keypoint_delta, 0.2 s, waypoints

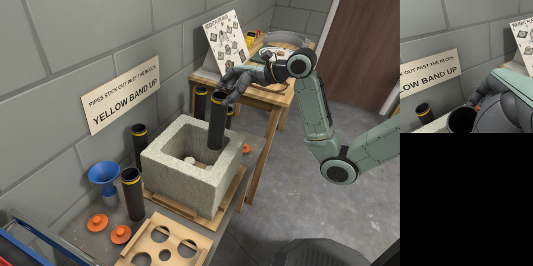R 95 413 720, -65 73 -21, -31 0 95, 34, tips 19 20 149, 19 91 150, 8 55 76, -14 52 68. Base. Camera 800, 3 62 78, 100 -6 0

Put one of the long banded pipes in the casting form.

R500531499494500515504500486t504540489i506461488m500499501r500500500 B500500500
